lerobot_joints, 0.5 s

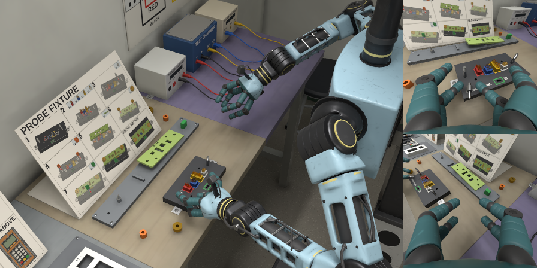R joints 49 65 -79 126 39 -27 117, 456 -84 113, 52 63 -57, 77 -64 0, 33, tips 19 -25 131, 19 24 131, -19 29 129, -19 -30 129. L joints -51 35 5 133 23 -12 93, 387 237 64, 87 -31 -39, -33 -94 0, 97, tips 19 74 126, 19 -39 135, -19 -20 131, -19 19 131. Torso joints 709. Base. Camera -65 999 1080, 36 -65 -67, -87 -49 0
{"right_j1.pos": 49.1, "right_j2.pos": 65.2, "right_j3.pos": -78.5, "right_j4.pos": 126.4, "right_j5.pos": 38.6, "right_j6.pos": -26.6, "right_j7.pos": 117.2, "right_grip.pos": 29, "right_thumb_x.pos": 18.6, "right_thumb_y.pos": -24.6, "right_thumb_z.pos": 131.1, "right_index_x.pos": 18.6, "right_index_y.pos": 24.5, "right_index_z.pos": 131.2, "right_middle_x.pos": -18.6, "right_middle_y.pos": 29.2, "right_middle_z.pos": 129.1, "right_ring_x.pos": -18.6, "right_ring_y.pos": -30.1, "right_ring_z.pos": 128.8, "left_j1.pos": -50.7, "left_j2.pos": 34.8, "left_j3.pos": 4.7, "left_j4.pos": 132.7, "left_j5.pos": 22.6, "left_j6.pos": -11.8, "left_j7.pos": 93.0, "left_grip.pos": 87, "left_thumb_x.pos": 18.6, "left_thumb_y.pos": 74.4, "left_thumb_z.pos": 125.7, "left_index_x.pos": 18.6, "left_index_y.pos": -38.7, "left_index_z.pos": 135.2, "left_middle_x.pos": -18.6, "left_middle_y.pos": -19.6, "left_middle_z.pos": 131.4, "left_ring_x.pos": -18.6, "left_ring_y.pos": 19.1, "left_ring_z.pos": 131.1, "t1.pos": 708.9, "forward.pos": 0.0, "left.pos": 0.0, "turn_left.pos": 0.0}

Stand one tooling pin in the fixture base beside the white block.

{"right_j1.pos": 49.1, "right_j2.pos": 65.2, "right_j3.pos": -78.5, "right_j4.pos": 126.3, "right_j5.pos": 38.6, "right_j6.pos": -26.6, "right_j7.pos": 117.2, "right_grip.pos": 29, "right_thumb_x.pos": 18.6, "right_thumb_y.pos": -24.7, "right_thumb_z.pos": 131.1, "right_index_x.pos": 18.6, "right_index_y.pos": 23.5, "right_index_z.pos": 131.2, "right_middle_x.pos": -18.6, "right_middle_y.pos": 29.5, "right_middle_z.pos": 129.1, "right_ring_x.pos": -18.6, "right_ring_y.pos": -30.6, "right_ring_z.pos": 128.3, "left_j1.pos": -50.7, "left_j2.pos": 34.8, "left_j3.pos": 4.7, "left_j4.pos": 132.7, "left_j5.pos": 22.7, "left_j6.pos": -11.8, "left_j7.pos": 93.0, "left_grip.pos": 100, "left_thumb_x.pos": 18.6, "left_thumb_y.pos": 91.8, "left_thumb_z.pos": 115.6, "left_index_x.pos": 18.6, "left_index_y.pos": -70.9, "left_index_z.pos": 127.8, "left_middle_x.pos": -18.6, "left_middle_y.pos": -20.0, "left_middle_z.pos": 131.5, "left_ring_x.pos": -18.6, "left_ring_y.pos": 20.0, "left_ring_z.pos": 131.2, "t1.pos": 708.9, "forward.pos": -0.1, "left.pos": -0.1, "turn_left.pos": 0.0}
